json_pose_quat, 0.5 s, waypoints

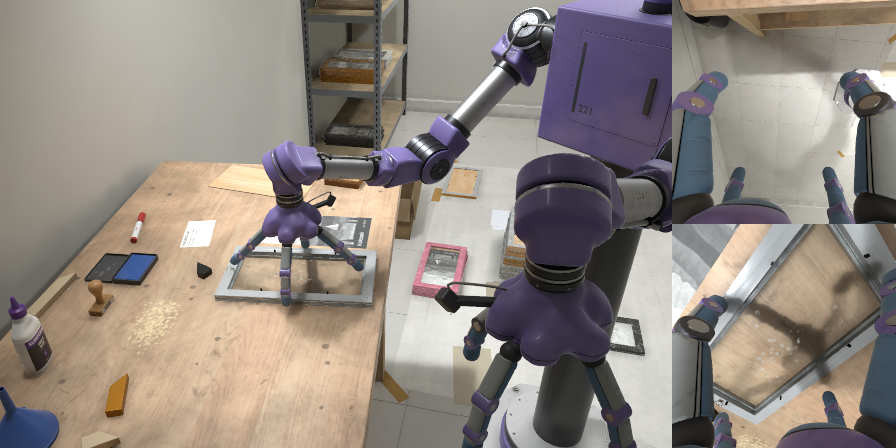R 682 -375 38, 0 1 -100, 73 69 1, 195, tips 0 -110 179, 146 0 157, 0 110 178, -146 0 158. L 791 319 290, -2 6 -100, -8 -100 -6, 195, tips 0 110 179, 110 0 179, 0 -110 179, -110 0 179. Camera 1265 559 855, -51 -67 -54, -78 62 -4
{"right": {"position": [0.682, -0.375, 0.038], "rotation": [0.002, -0.395, -0.919, -0.004], "gripper": 0.195, "thumb": [0.000, -0.110, 0.179], "index": [0.146, 0.000, 0.157], "middle": [0.000, 0.110, 0.178], "ring": [-0.146, 0.000, 0.158]}, "left": {"position": [0.791, 0.319, 0.290], "rotation": [0.031, -0.999, 0.038, 0.011], "gripper": 0.195, "thumb": [0.000, 0.110, 0.179], "index": [0.110, 0.000, 0.179], "middle": [0.000, -0.110, 0.179], "ring": [-0.110, 0.000, 0.179]}}

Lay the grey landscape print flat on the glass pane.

{"right": {"position": [0.682, -0.375, 0.019], "rotation": [-0.005, -0.395, -0.918, 0.000], "ring": [-0.146, 0.000, 0.157]}}
